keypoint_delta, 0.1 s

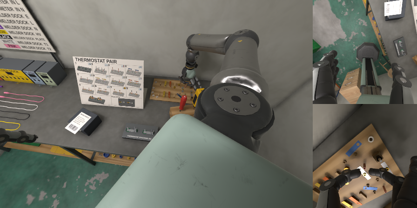R 217 637 673, 3 100 -2, 76 -3 -65, 16, tips 0 -18 129, 23 102 129, 0 16 131, -23 101 131. L -336 272 55, 0 100 0, 62 0 79, 126, tips 0 76 145, 23 -74 147, 0 -74 147, -23 -74 147. Base. Head -52 52. Camera 676, 0 79 61, 100 0 0

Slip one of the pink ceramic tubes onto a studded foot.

R499502500505500498498501504t500500500i500500500m500500500r500502498 L500500500500500500500500500 B500500500
